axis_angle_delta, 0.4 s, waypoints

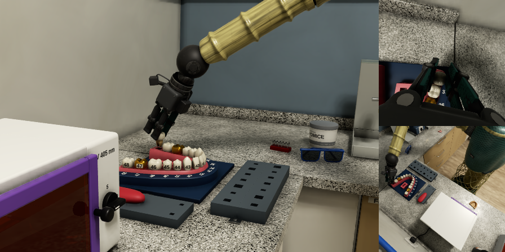R 980 -201 99, 50 9 -86, 19 -98 1, 26. Base. Camera 117 578 380, 67 -71 -23, -72 -69 2

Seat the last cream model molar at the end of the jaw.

position: -0.1 0.1 -0.9; rotation: 0.64 0.77 -0.01 2.7; gripper: 0.0
base: 0.0 0.0 0.0
